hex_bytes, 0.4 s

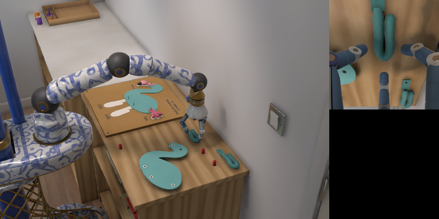R 119 1102 1447, 0 100 0, 99 0 -17, 62, tips 0 -39 146, 34 20 147, -34 19 146. Base. Camera 1151, -1 56 83, 100 2 0

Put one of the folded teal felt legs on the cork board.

7F2803849800800800902800800800800800800800800800800800800
